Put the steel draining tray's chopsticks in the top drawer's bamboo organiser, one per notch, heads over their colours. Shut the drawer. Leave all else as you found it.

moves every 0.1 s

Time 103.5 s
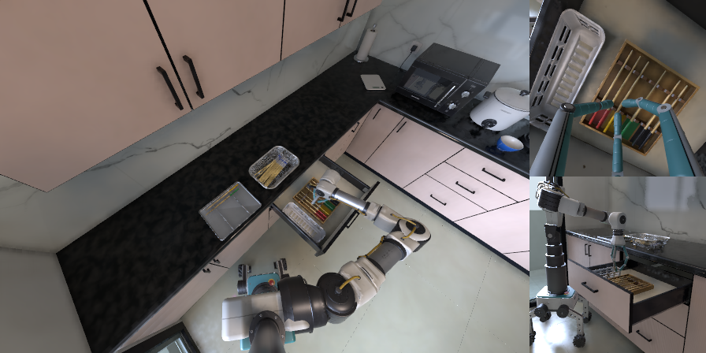C560 R578759356500600500570500571020t500484699i514508699m486508699e628665282

R493431499500489500500
R488432498499485500500
R481434498499482500500
R473437497499481500500
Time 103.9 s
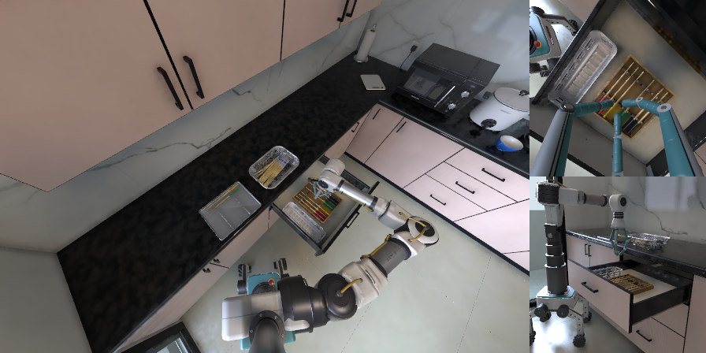C560 R573736356500600500556500583020t500484699i514508699m486508699e629659282

R464442496500481500500
R456447496500481500500e487487523
R449456495500481500500e482487528
R442464495499481500500e476488534
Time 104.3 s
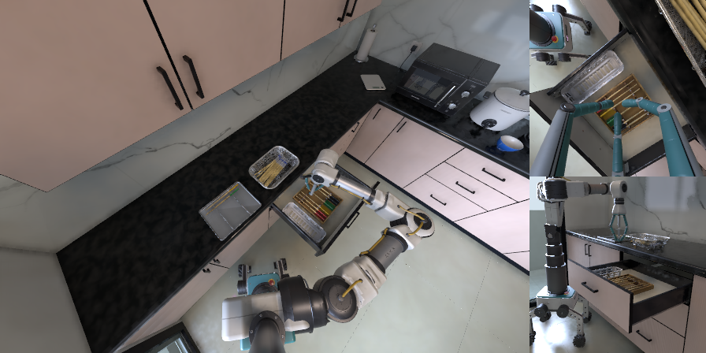C560 R558719355500600501536499593020t500484699i514508699m486508699e625654289

R437473494499481500500
R434481494499481500500
R433488494500481500500
R432493494500481500500
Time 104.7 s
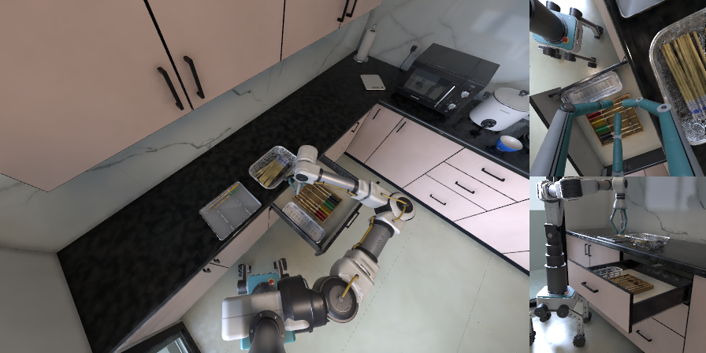C560 R536713354500600500513500599020t500484699i514508699m486508699e614652303

R432496494500481500500e460498536
R431498494500481500500e457498535
R431498494500481501500e454498533
R431498494500481501500e453500530
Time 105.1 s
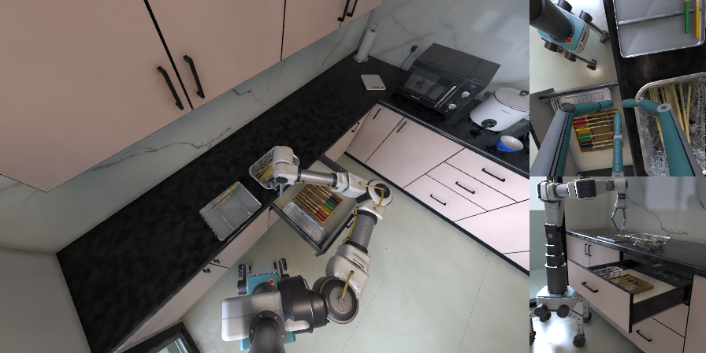C560 R512712351500600500490500600020t500484699i514508699m486508699e598650316

R432499493500481501500e449500528
R432499493500481500500
R431499493500481500500
R431499494500481501500
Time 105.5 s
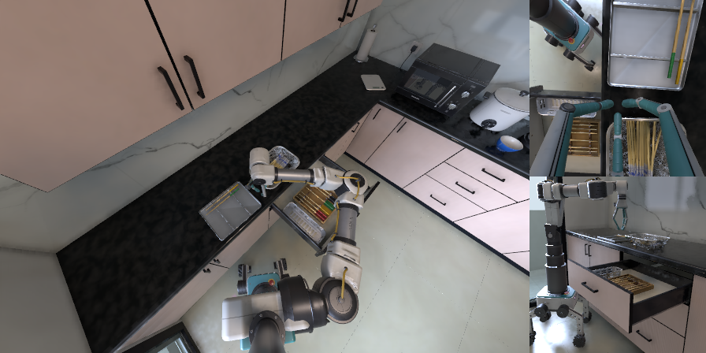C560 R489712350501600500468501595020t500484699i514508699m486508699e579650326

R431499494500481501500
R432499494501481501500
R432499494501481501500e439497510
R432499493501481501500
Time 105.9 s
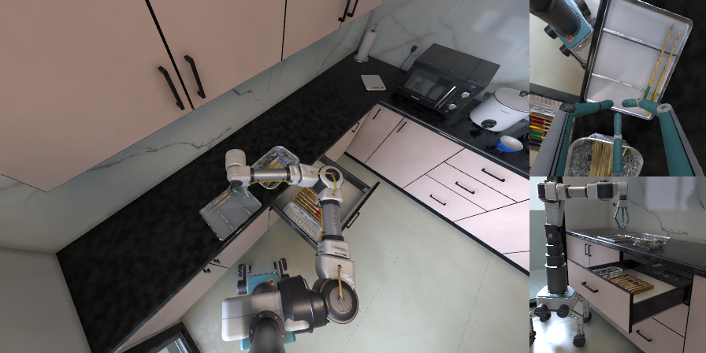C560 R466712348500600500447500585020t500484699i514508699m486508699e558650331

R432500494500481501500
R433503494500482500500
R440515494500488500500
R450527494501494500500
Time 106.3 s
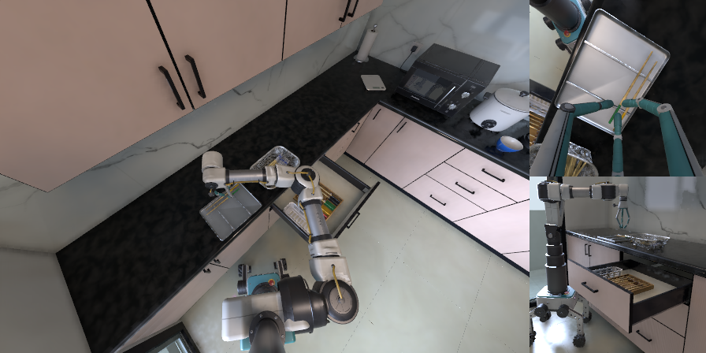C560 R444715346501600499432501573020t500484699i514508699m486508699e536650331

R467534496501498501500
R483531498
R494520499
hold
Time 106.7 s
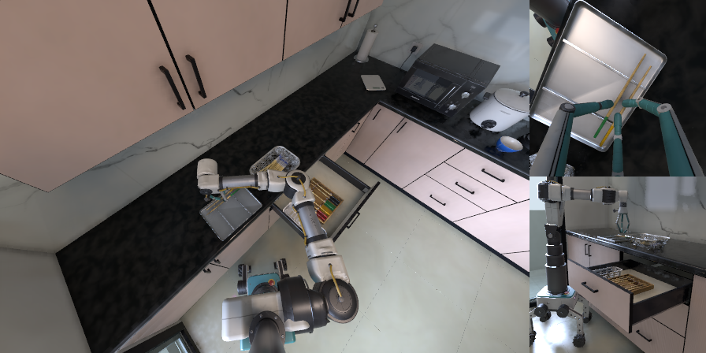C560 R438724346500600500431500572020t500484699i514508699m486508699e528656330

hold
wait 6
R499500499
hold
hold
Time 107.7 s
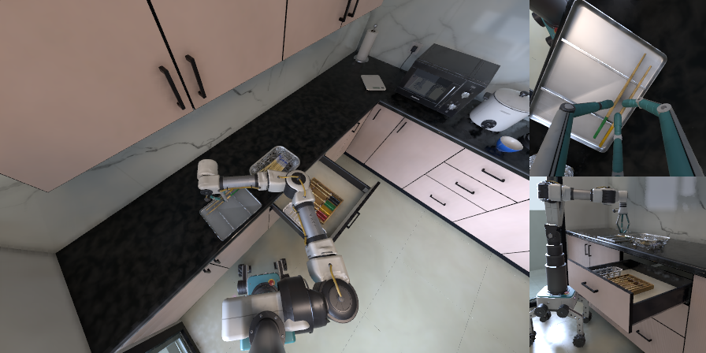C560 R437725346499600500431500572020t500484699i514508699m486508699e528657330

R499507499e499501499
R499514499
R499519499
R499518498
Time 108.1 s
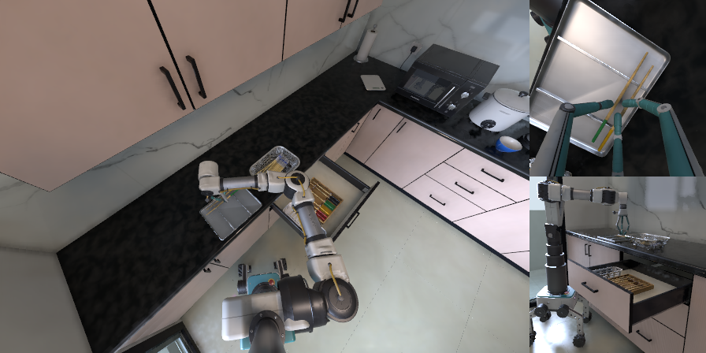C560 R437729346500600500431500572020t500484699i514508699m486508699e528658330

R499515499500500499500
R500512499
R499507499
R499503499
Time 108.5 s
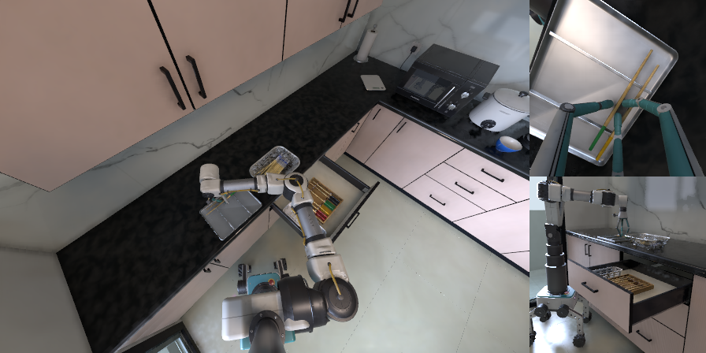C560 R438734346500600500431501572020t500484699i514508699m486508699e528661330

hold
hold
Rt500504500i496498500m504498500
hold
Rt500504500i496498500m504498500
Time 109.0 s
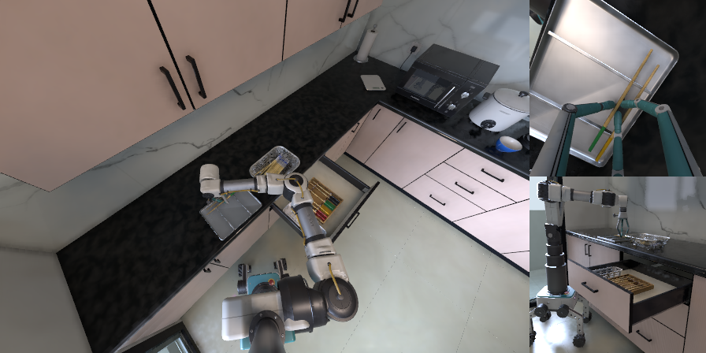C560 R437734346500600500431501572012t500488699i511506699m489506699e528661330

Rt500501500m501499500
Rt500505499i493496498m506496498
Rt500507498i492495497m508495497
Rt500507498i493495497m508495497
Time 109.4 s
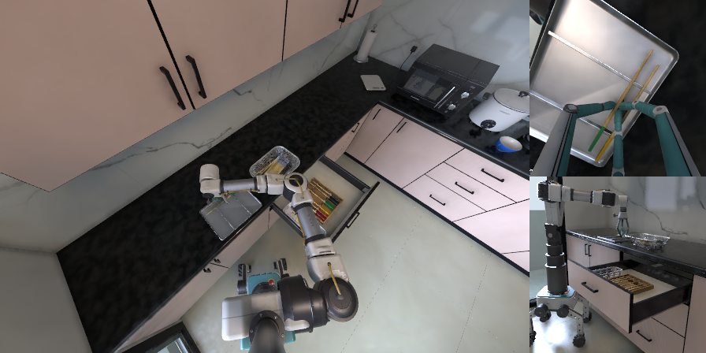C560 R437734346500600500431501572005t500489699i506505698m494505698e528661330

Rt500508497m504496498
Ri496495498
Rt500507498m503495499
hold
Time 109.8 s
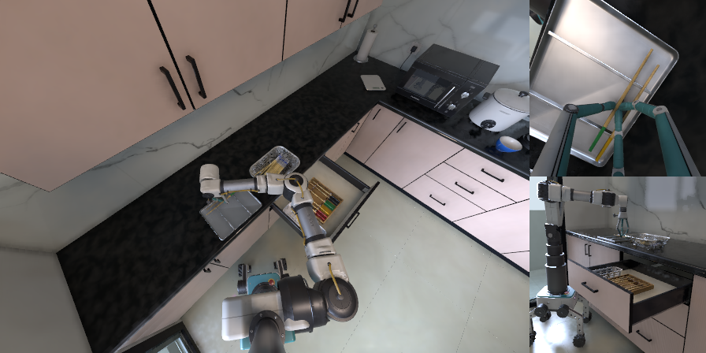C560 R437734346500600500431501572004t500490699i506505698m494505698e528661330

hold
R500488499i497494498m502494498
R501476499
R507460500501501500500i495496498m505496498
